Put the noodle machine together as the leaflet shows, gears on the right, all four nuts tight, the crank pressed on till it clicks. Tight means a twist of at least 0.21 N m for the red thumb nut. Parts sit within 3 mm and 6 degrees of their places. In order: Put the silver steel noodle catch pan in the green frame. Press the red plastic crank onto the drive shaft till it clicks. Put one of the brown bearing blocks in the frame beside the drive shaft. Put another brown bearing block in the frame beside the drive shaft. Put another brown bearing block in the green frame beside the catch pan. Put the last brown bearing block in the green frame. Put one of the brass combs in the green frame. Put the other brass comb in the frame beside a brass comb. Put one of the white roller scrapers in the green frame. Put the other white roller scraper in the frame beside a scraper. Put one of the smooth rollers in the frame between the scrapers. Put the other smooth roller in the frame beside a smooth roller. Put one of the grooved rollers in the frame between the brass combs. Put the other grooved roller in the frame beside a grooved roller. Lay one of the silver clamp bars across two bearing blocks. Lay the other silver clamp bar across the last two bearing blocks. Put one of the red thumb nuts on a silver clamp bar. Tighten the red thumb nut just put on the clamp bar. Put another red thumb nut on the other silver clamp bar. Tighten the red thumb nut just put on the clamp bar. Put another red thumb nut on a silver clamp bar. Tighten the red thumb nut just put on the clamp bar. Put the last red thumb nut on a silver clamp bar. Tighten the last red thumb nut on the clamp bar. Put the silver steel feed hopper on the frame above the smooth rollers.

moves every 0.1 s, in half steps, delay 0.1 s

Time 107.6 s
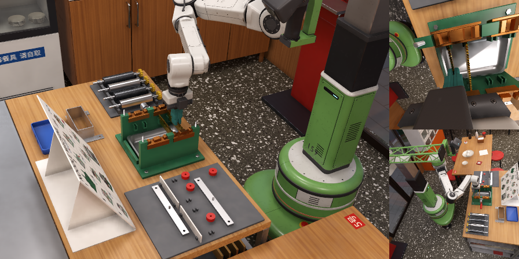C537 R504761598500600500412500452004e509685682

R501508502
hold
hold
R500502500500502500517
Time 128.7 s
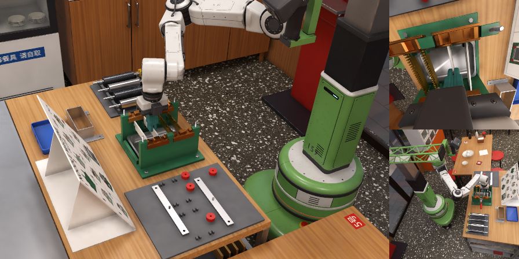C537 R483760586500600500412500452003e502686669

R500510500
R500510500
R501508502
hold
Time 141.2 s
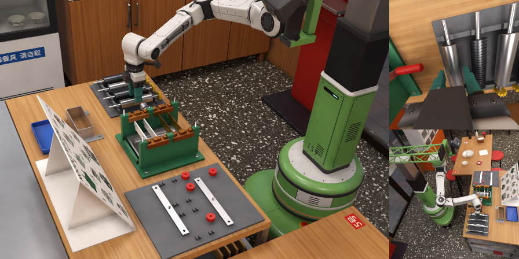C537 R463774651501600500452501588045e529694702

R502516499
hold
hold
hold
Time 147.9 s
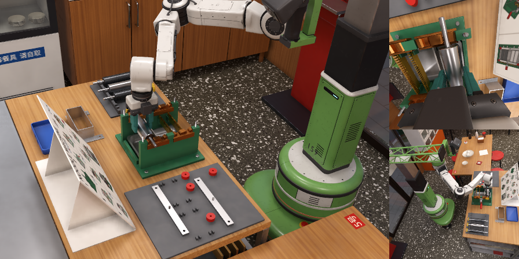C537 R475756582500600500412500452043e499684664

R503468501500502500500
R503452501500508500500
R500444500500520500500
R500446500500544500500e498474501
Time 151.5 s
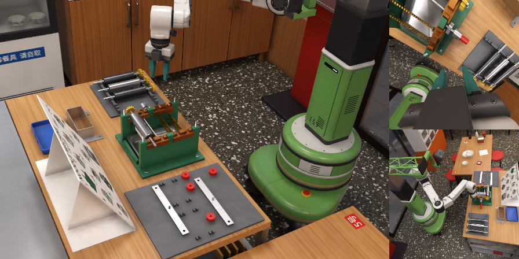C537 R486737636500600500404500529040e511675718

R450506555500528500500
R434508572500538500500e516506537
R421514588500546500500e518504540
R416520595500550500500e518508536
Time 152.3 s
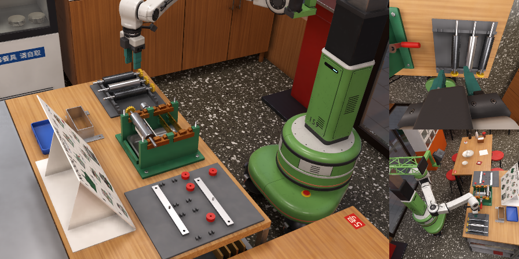C537 R457746668501600499437501577045e517679729

R451572554501528502500
R471574531501516502500
R488560511501508502500
R497544504
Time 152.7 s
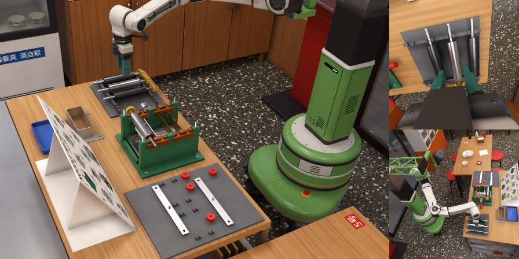C537 R448759678500600500451501587045e517687728

R500526500e497506495
R502516499e499502498
hold
R501502497
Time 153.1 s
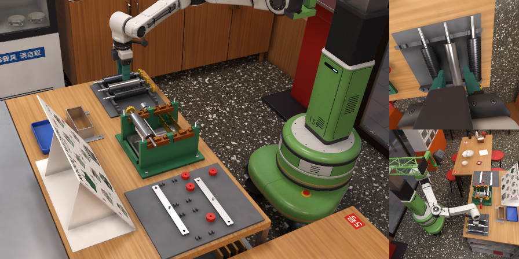C537 R448766679500600500452500588045e517690727

hold
hold
hold
R500516500
R500534500
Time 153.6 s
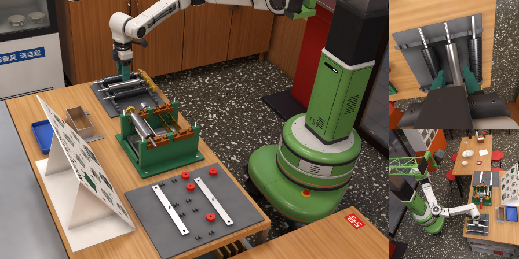C537 R448766678500600500452500588045e517691727

R500546500
R501546502500498500500
R501540502
R500530500
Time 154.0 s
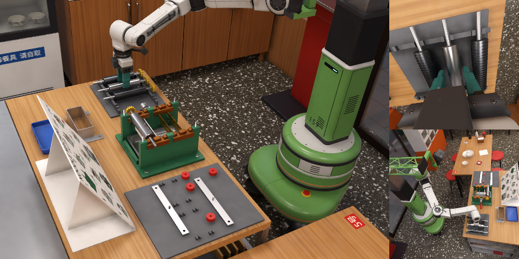C537 R448775678500600500452500588045e517696725

R500516500
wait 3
R500498500500500500460
R500498500500500500460
R500498500500500500460
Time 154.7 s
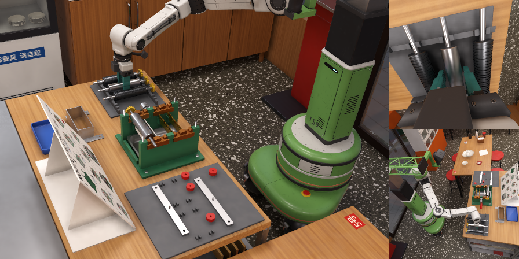C537 R448778678500600500452500588045e518698724

hold
R500500500500500500460
R500500500500500500466
hold
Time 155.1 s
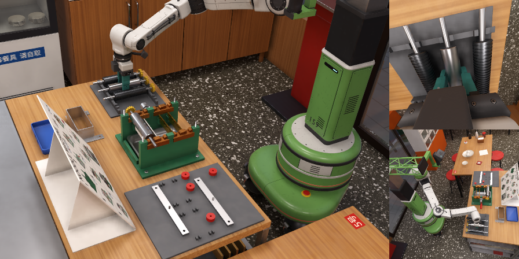C537 R448778678500600500452500588034e518698724

hold
R500490500
R500474500e496480505
R500446500e494464510
R501418497e494450514
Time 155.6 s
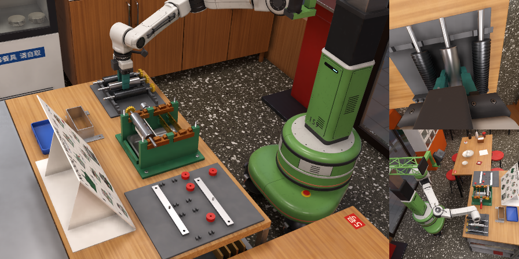C537 R448776678500600500452500588034e517697725

R504396487503494501500
R511386469509484504500
R521392449514472509500
R528408427517462511500e485438480
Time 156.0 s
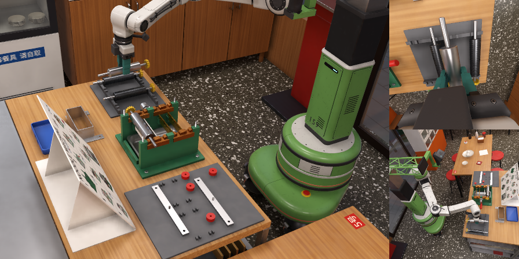C537 R449757675498600503447497585034e516686727

R536428412519454515500e481446467
R538446399519450519500e478452457
R540462394519446524500e479466455
R540470390515444526500e480474447
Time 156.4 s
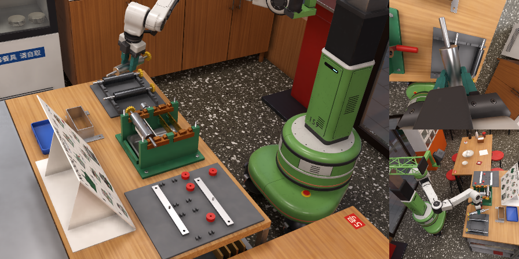C537 R457741655481597514422477559034e512674721

R541478387514444527500e481478445
R541488382510444529500e481492438
R542494380509444531500e482500435
R542492380505444531500e485500440
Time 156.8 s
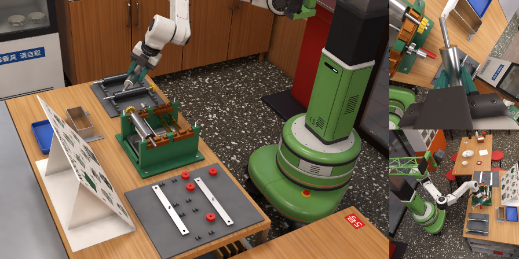C537 R465737631457590510413455521034e508671709

R544498379500444531500e487506444
R544506381498444530500e490516445
R544512381495444530500e492526446
R543522386492448529500e496536448
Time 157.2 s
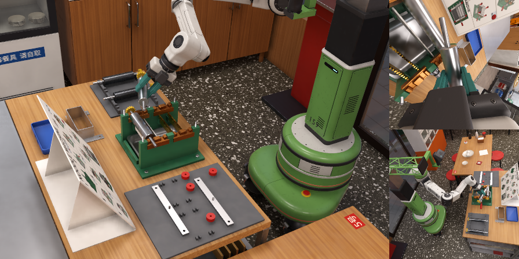C537 R474738605438577489424437486034e505672696

R537532405490456525500e499544458
R530542431493468517500e502548472
R517542460494480510500e503542483
R508536480496490505500e503530492
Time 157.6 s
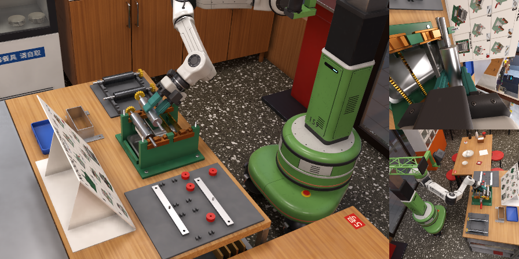C537 R481745587433566466441425470034e505680687

R500526496
R498516501
R499510503
R498502501501500502500
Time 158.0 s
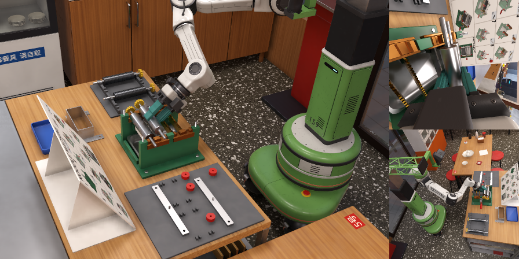C537 R481751585433565463443424469034e505685686

hold
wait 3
R503498501
R505500502498500501500
R506502504
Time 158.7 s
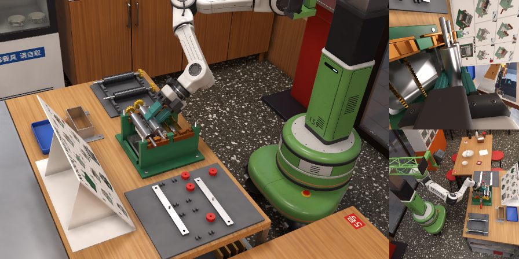C537 R481751585433565464443424469034e505686686

R504506503
R501508502
R500510500
R500508500
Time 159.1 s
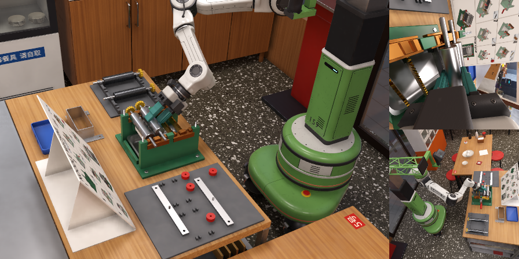C537 R482752586433564463443423470034e506687686

R502508499
R503508501
R501510502
hold
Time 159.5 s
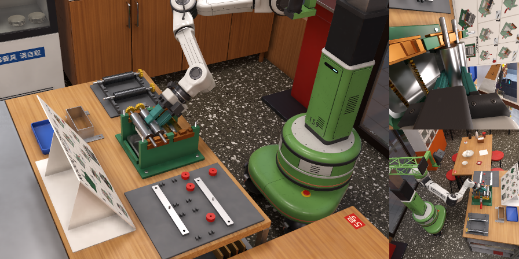C537 R482755586433564463443423470034e506689686

R500502500
hold
hold
R500498500500500500500
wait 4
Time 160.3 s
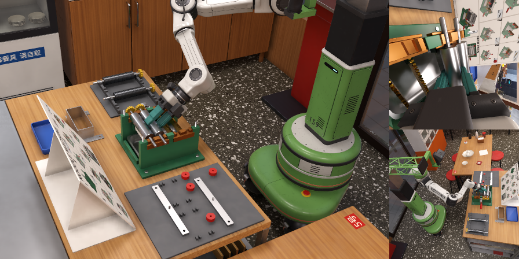C537 R482756586433564463444423469034e506690686

hold
hold
hold
R500500500500500500514
R500500500500500500506
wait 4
R504496503
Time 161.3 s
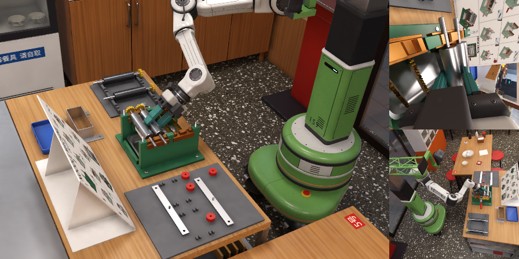C537 R482756586433564463444423469040e506690686

R516486510
R525468519
R524440526501504497500
R510422537502512495500e494442523
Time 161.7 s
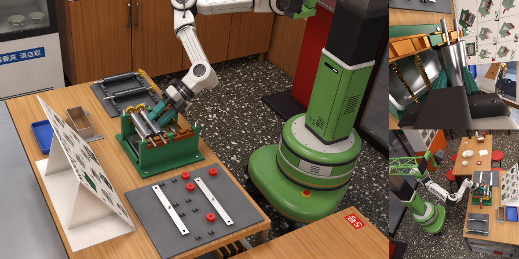C537 R485751588433564463443423469040e506688688

R480430571506526486500e497436542
R455452604509542478500e501444555
R442474624509550473500e507458566
R444486628508552471500e510468567
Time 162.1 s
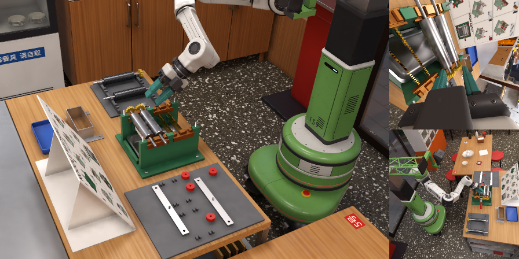C537 R480739605435573481429432481040e505677696

R442494628505554470500e514480567
R443500626502554470500
R445504625498554470500e519492564
R447504624496554471500e519492560
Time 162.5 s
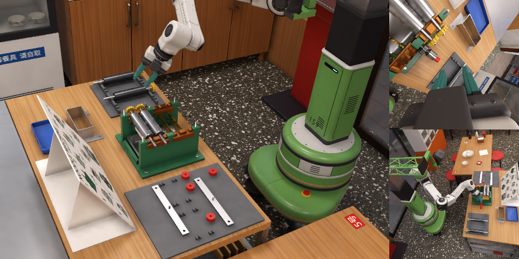C537 R468738632450586505414449510040e508673711

R446506622492554471500
R445510620490554471500e520506553
R447516619486554473500e519510546
R447518615485552476500e516516537
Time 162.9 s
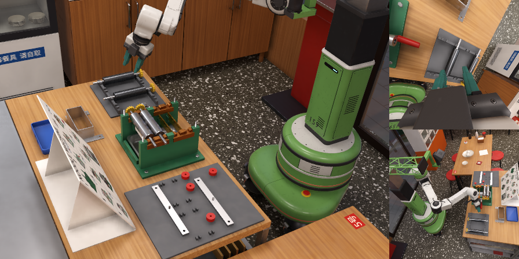C537 R457740657473595514417470547040e513673723

R448526614484552477500e516526530
R448534610483550480500e514534522
R453550601480546483500e510538515
R458566584482540487500
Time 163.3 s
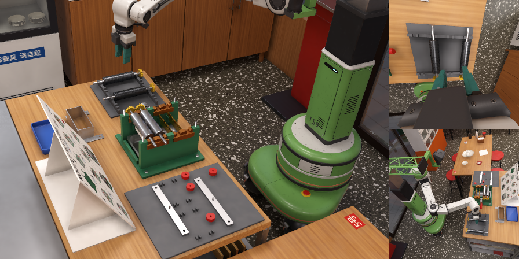C537 R446746681494600508437490577040e516678729

R470574560489528492500
R482570534494516496500
R492558515497508499500
R497542504
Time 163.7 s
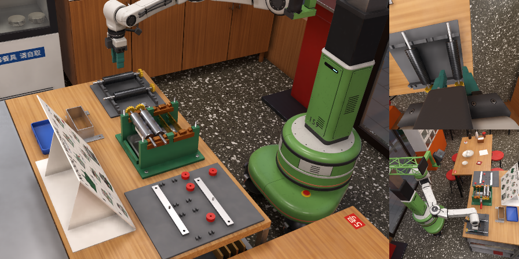C537 R441760692501600500451500587040e517687729

R499524498
R500512500
R500504500
hold
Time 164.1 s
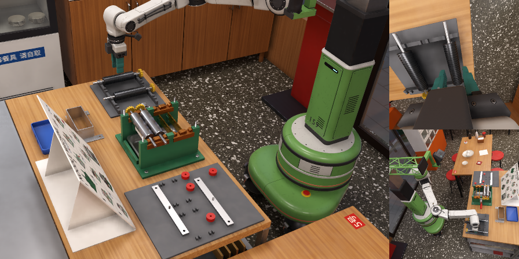C537 R440766692501600500452500588040e517691727

hold
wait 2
R500502500500500500505
R503516501e499502498
R503532501
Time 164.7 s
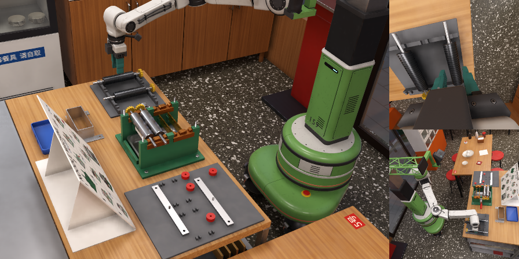C537 R440767692500600500452500588040e517692727

R503542501
R502546499
R500538500
R500528500
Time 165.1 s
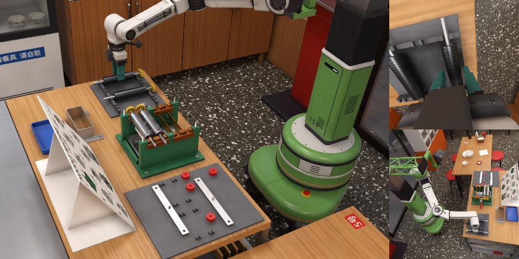C537 R441775692501600500452500588045e517695726

hold
R500504500
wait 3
R500498500500500500460
R500498500500500500460
R500498500500500500460
hold
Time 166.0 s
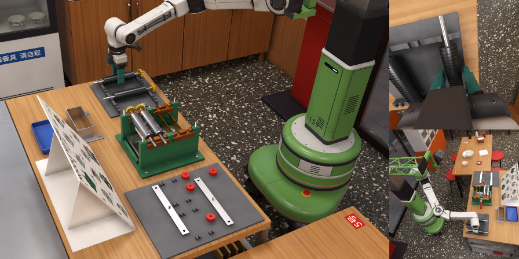C537 R441778692500600500452500588045e517698724

hold
R500500500501500502462
hold
R500500500498500501500
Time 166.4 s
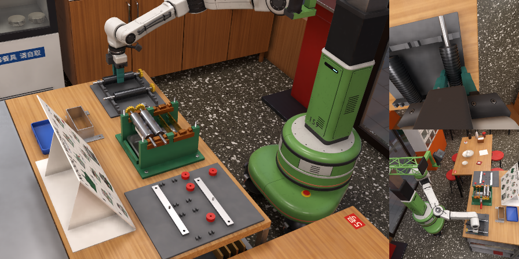C537 R441778692500600500452500588035e517698725

R500490500
R500472500
R502438499e498460519
R503408496500498500500
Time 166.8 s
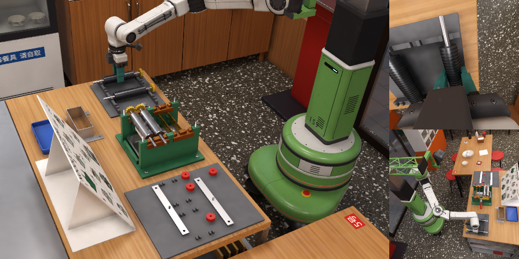C537 R441776692500600499452500588034e518697726

R512388480502490499500
R526384458500480500500
R538394433500470500500e500438513
R550414414500460500500e493446499
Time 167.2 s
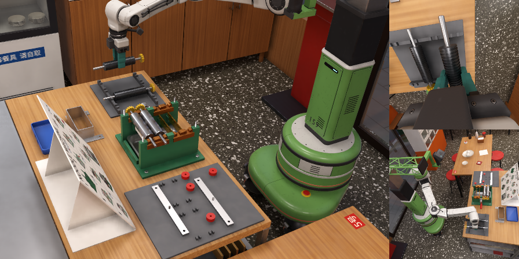C537 R442759689500600500448500586034e518685731

R560436397501452497500e491462487
R565454390501450497500e485478474
R565468386500448500500e480482465
R567480385500446500500e479492459
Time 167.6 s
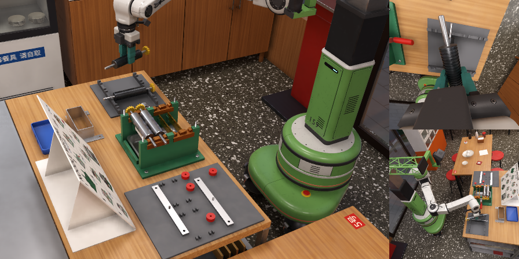C537 R455741668500600500423500563034e516677729

R569486384500446500500e477494451
R568492382500446500500e473492439
R568498382500448500500e477498433
R567498385499448498500e475504425
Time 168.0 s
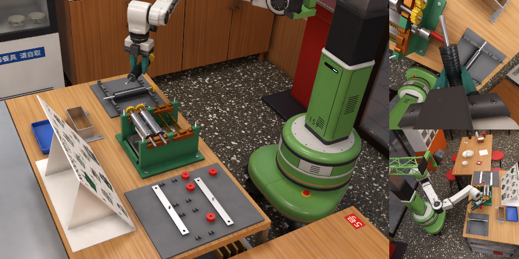C537 R469739644499600500404499529034e511675719

R567500385499446498500e479504423
R567510385500446500500e479504412
R565510386500448500500e484504407
R565514390500450500500e489508409
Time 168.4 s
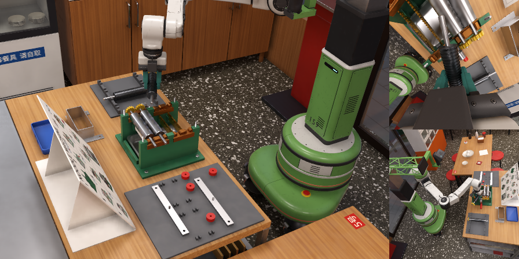C537 R482740619500600500401500490034e506676702

R557522401498456501500e495518415
R548530419498464501500e499522428
R534534444500474500500e502522447
R518532469500484500500e502518470
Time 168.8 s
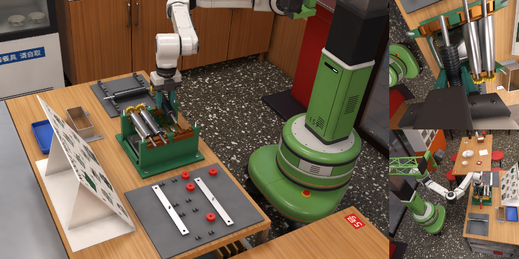C537 R493744600500600500408500461034e505679684

R507526487e502514486
R503516496e501508497
R500508500
hold
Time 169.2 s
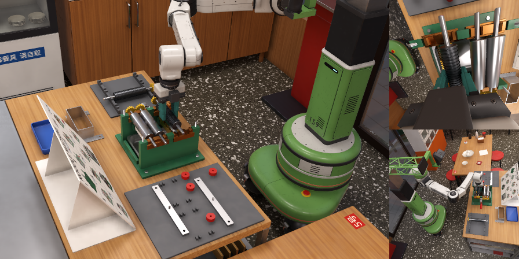C537 R497751594500600500412500452034e505683679

hold
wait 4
R497498499
R497502499
R500506500
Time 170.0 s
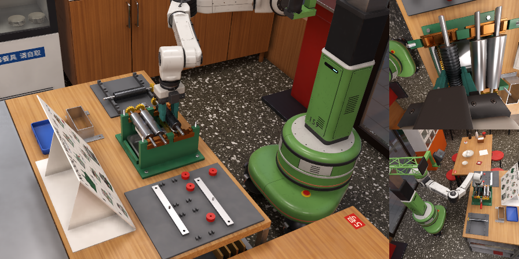C537 R496752594500600500412500452034e505683679

R500508500
R500508500
R500506500
R500506500
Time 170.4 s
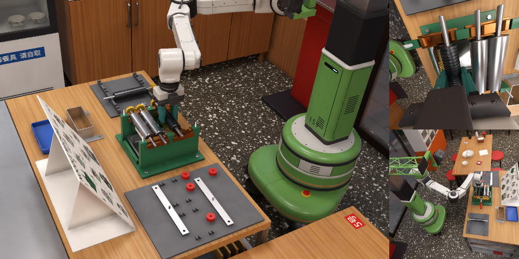C537 R496754594500600500412500452034e505684679

R500506500
R501508502
R501506502
hold
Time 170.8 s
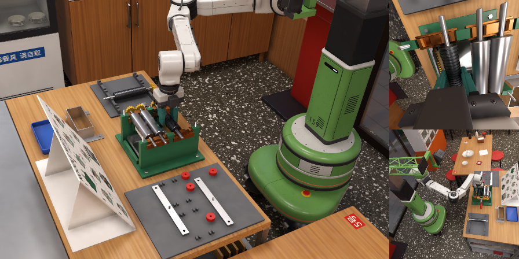C537 R496756594500600500412500452034e505686679

hold
R500500500502500499514
R500500500502500499511
hold
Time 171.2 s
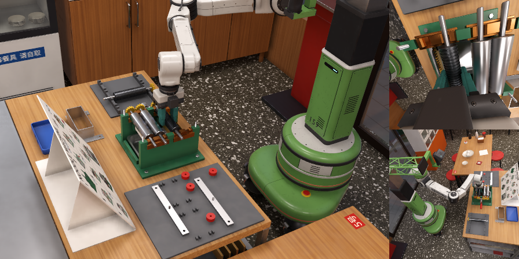C537 R496757594500600500412500452034e505686679

hold
hold
hold
R501490502
